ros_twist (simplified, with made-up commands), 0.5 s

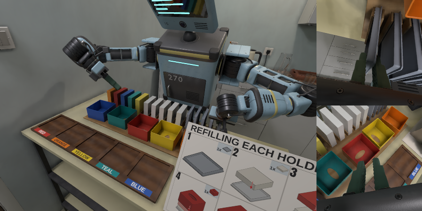R 474 -191 1077, -35 60 -72, 56 75 35, 15. L 256 262 921, -64 -1 -77, 2 -100 0, 13. Base. Camera 948 252 1339, -78 -38 -49, -47 88 5

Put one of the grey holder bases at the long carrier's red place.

right_twist: {linear: {x: -0.003, y: 0.008, z: -0.008}, angular: {x: 0.02, y: 0.02, z: -0.02}}
right_gripper: {position: 0.015}
left_twist: {linear: {x: -0.003, y: 0.000, z: 0.132}, angular: {x: -0.01, y: 0.00, z: 0.00}}
left_gripper: {position: 0.008}
cmd_vel: {linear: {x: 0.000, y: 0.000}, angular: {z: 0.000}}
